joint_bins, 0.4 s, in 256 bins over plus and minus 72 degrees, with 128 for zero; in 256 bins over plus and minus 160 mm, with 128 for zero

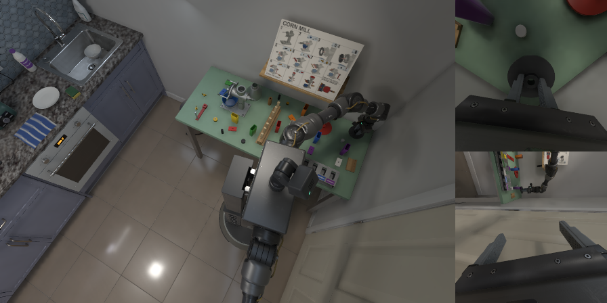R joints 1 72 32 115 -66 54 144, 386 -368 435, 19 95 -24, -14 27 95, 110. L joints 86 56 -125 49 -58 22 110, 501 660 68, 0 0 -100, -33 94 0, 30. Torso joints 857. Base. Camera -18 -277 1489, -16 35 -92, 95 32 -5

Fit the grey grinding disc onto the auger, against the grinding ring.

128 128 129 128 127 128 128 255 134 134 134 143 121 118 103 1 129 128 128 128
